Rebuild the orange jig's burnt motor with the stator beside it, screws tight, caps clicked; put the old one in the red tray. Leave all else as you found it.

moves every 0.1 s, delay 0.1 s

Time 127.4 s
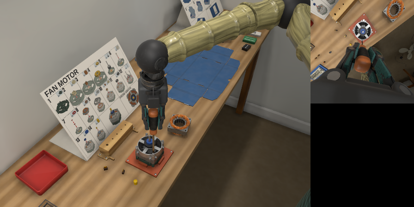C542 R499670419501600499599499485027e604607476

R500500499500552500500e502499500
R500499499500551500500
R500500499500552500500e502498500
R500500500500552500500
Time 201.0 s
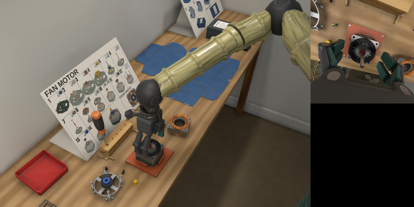C542 R496711431500600500552500585097e600613476

hold
hold
R500508499
R500517499499500499500
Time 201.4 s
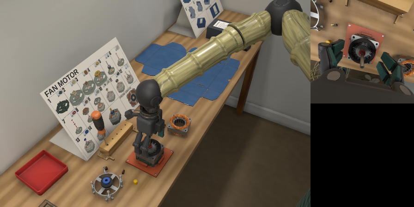C542 R496713431500600500552500585097e599613476

R500519500
R499515500
R500508499
hold
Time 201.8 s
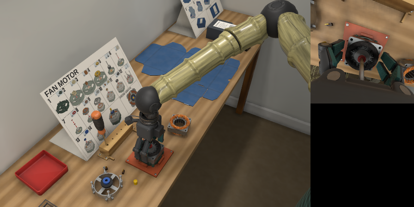C542 R496720431501600499552500585097e597615476

hold
R500500499500500500463
hold
hold
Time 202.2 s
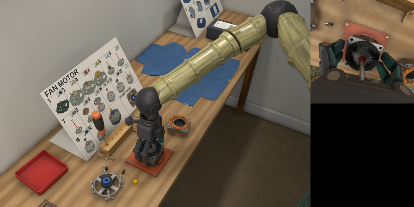C542 R496720431501600499552500585080e597615476

hold
hold
hold
R500495500e502503500
R500491500
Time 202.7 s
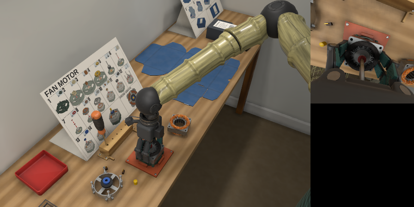C542 R496720431501600499552500585080e597616476

R499488499
R500486499
R500486499
R500482499
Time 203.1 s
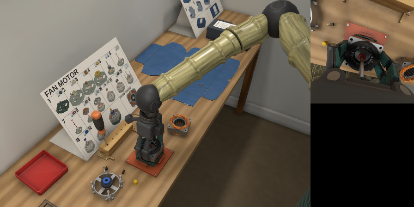C542 R496716431501600499552500585080e599614476

R500472500
R499462500e509488500
R499455499e510488500
R499451499
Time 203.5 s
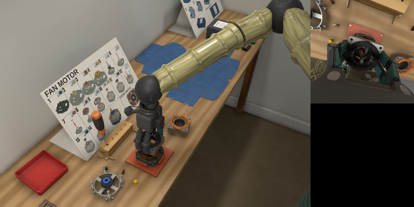C542 R496704431501600499552500585080e602610476

R497450497
R492455492
R478476481501501500500e474489496
R464500472e453498494
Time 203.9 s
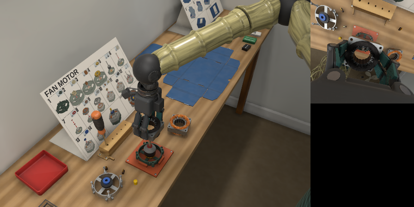C542 R493685429500600499553500585080e599602475

R455514469500501499500
R452515471499502500500
R452514475500502501500e445505486
R450513479
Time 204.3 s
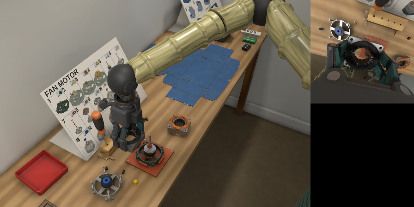C542 R474691417502600499555500584080e574603470

R448513485500501501500
R445512489e450509480
R445510494500501501500e453511479
R445509498e456511478
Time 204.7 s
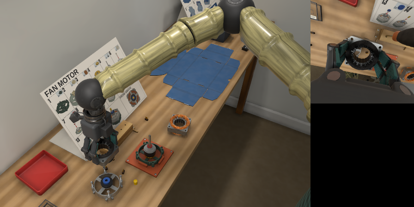C542 R451698411502600499556500583080e551607461

R444508501500501501500e457512476
R444508502e458511474
R444508502501501501500e459514472
R444507503501501502500
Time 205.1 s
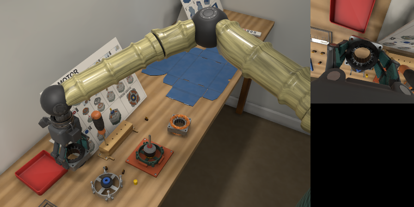C542 R427703412502600499557500582080e533613450

R445508503501501502500
R449508503501501501500e462515465
R464511501
R481513501
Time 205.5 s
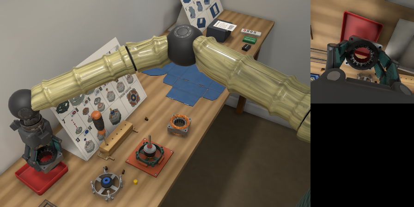C542 R404708413502600499558500581080e517620435

R493507502
R499500501
hold
hold
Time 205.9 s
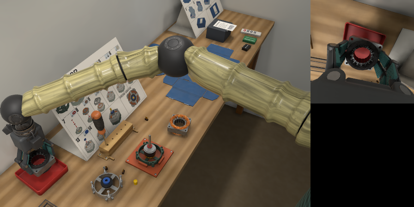C542 R401712414501600500558500581080e515622434

hold
hold
R500496500
R501496501
R501496500
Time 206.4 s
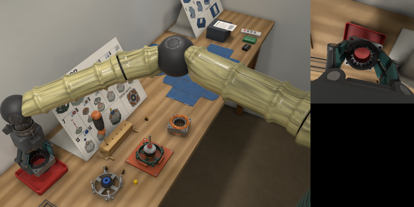C542 R401712414501600500558500581080e515622434

hold
hold
hold
R500503499
R499510498500501501500
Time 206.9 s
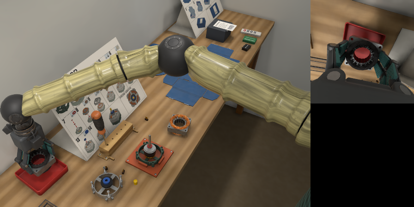C542 R401712414501600500558500581080e515622434

R499516497e498512498
R500517497
R501515498
R501510499
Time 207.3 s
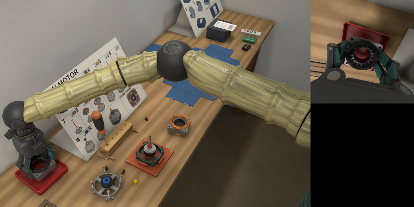C542 R401720413500600500559500581080e514627433

R500503499
hold
hold
R501497500
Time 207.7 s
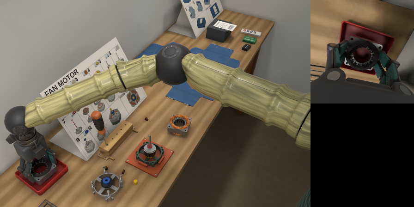C542 R401722413500600500559500581080e514628432

R501499500500500500510
hold
hold
hold
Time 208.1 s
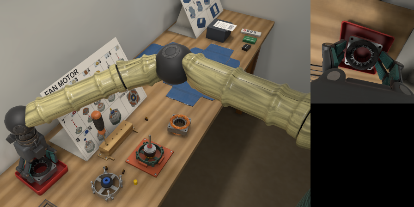C542 R401721413500600500559500581090e514627432

hold
hold
R500498500
R500491500
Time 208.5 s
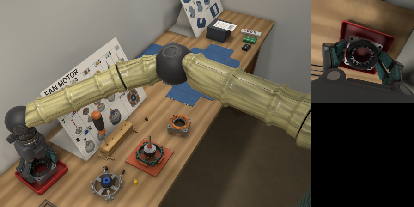C542 R401722413500600500559500581090e514627432

R500483500
R500479499e502490503
R500481499e503492503
R500488500e502495502
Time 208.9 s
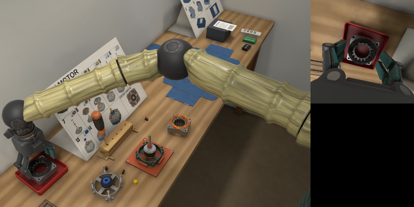C542 R401714413500600500559500581090e515623434

hold
hold
R500500499
hold
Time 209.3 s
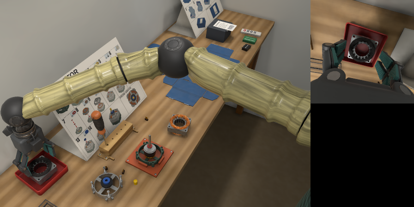C542 R401713413500600500559500581090e515623434

hold
hold
hold
R500500499
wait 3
R500489500500500500510
R501475501
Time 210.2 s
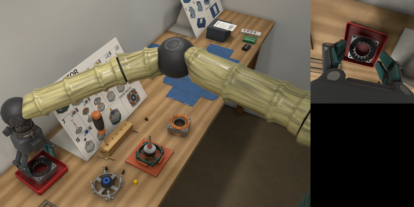C542 R401711413500600500559500581091e515622434

R504459502500502500500e506478507
R509448503500503500500e511472511
R515444507500504500500e518469516
R522446510500506499500e524469519
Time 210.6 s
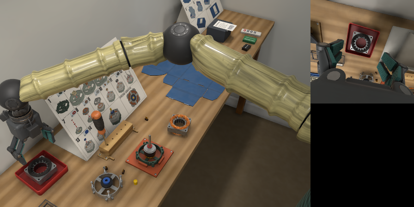C542 R405691414500600500562500579100e520610439

R530452514500509499500e530471523
R537458516500511499500e536474526
R544467519499513499500e542479529
R550474522499515499500e547481530
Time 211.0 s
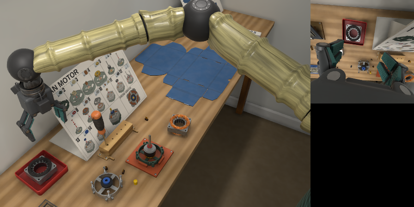C542 R420673421500600500574500568100e536599450

R553483524500516499500e549486529
R553490524500516499500e552492528
R554495523499516499500
R555498524499516499500
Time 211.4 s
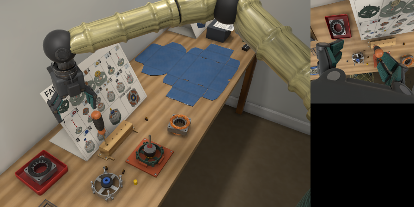C542 R443668431499600500588500548100e559594462

R555499524500516499500e554499521
R556500524500516499500e554503519
R555500524499516499500e557504517
R555500524499517499500e557504514
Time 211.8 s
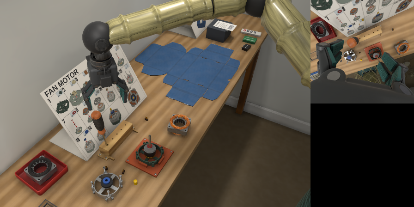C542 R467668441499600500597501526100e583594471

R555500524500517499500e557506511
R555501524500516499500e559509509
R555504523500516499500
R555507524500516499500
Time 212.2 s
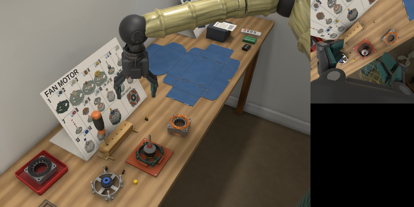C542 R491668452499600500600501502100e609597474

R553513523500516499500
R551520522500515499500
R547530519499514499500e548525498
R541538517500512499500
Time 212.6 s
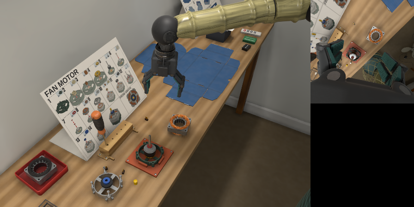C542 R513677461499600499598501479100e632606474

R533546514500510499500
R524550510500508499500
R516553506500505500500
R510552504500503500500
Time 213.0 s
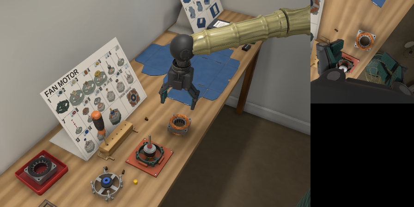C542 R524699466500600499595500468100e641613473

R506543502e497511501
R502530500
R501514499
hold
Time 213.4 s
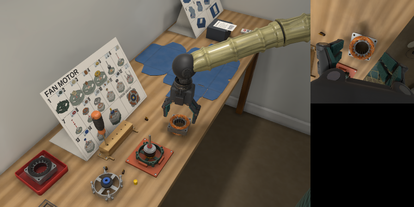C542 R526713467500600499594499466100e639616473

R500499499
hold
hold
hold
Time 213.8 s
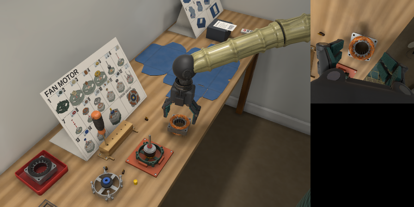C542 R526713467500600499594500466100e639616473

R499506500
R499514501501500500500
R499520502
R499521501
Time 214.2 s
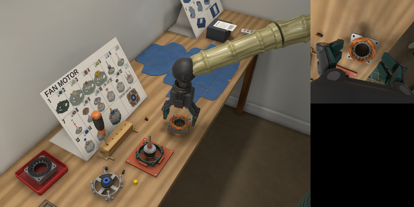C542 R525718467500600500594500466100e637616474

R500517500
R500512500
hold
hold
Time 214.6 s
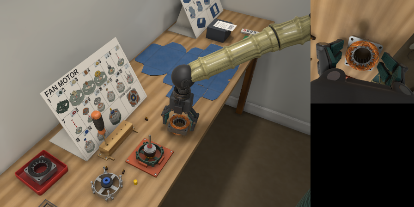C542 R525724468500600500594500466100e635617474

hold
R500500499500500500460
hold
hold
hold
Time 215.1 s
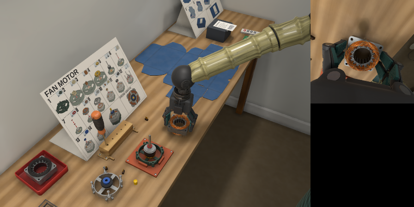C542 R526724468501600500594499466080e635617474

hold
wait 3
R499488499
R498476497
R491464489500502501500e502495499
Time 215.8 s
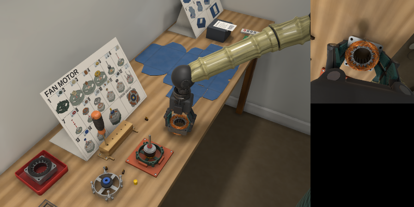C542 R525722468500600500594500466080e636616474

R484457480500504500500e496493501
R477458472501504500500
R472462466501505500500
R471466463500506500500
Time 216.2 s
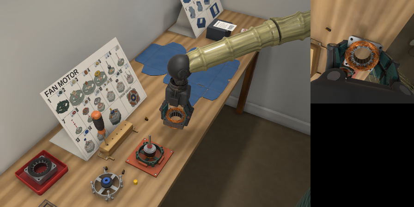C542 R518706459500600501592501461080e630612475

R471465464499506500500
R472465465499505500500e468484501
R472467465500505500500e466486500
R471470464500505500500
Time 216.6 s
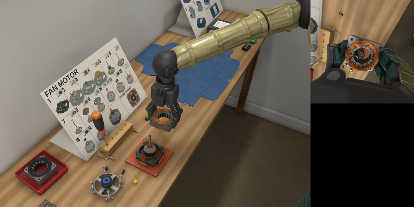C542 R506692443500600500588500453080e616605476

R473478466500505500500
R482501477500504500500
R492524489e482510500
R499536498
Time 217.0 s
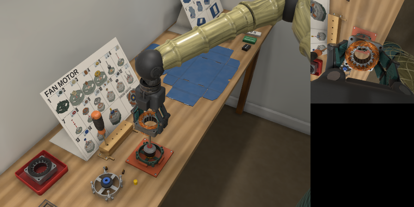C542 R496689431501600501585500448080e603603475

R500537500
R500531500
R501523499
R501511500
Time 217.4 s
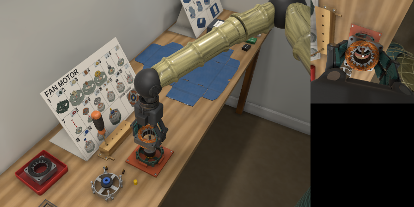C542 R495704431500600500585500448080e600608475

R501502500
hold
hold
R501505498
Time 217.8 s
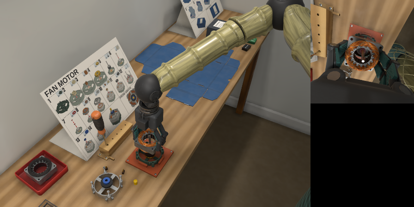C542 R495707432500600500585500448080e600608475

R502512498499500500500e501509501
R501513499
R500510500
R500508499
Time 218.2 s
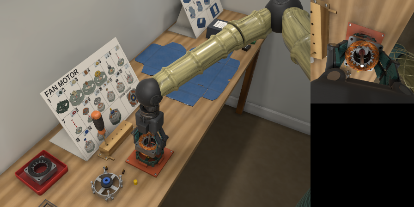C542 R496712431500600499585499448080e599611476

R500507498
R500506499
R500506500
R500507500
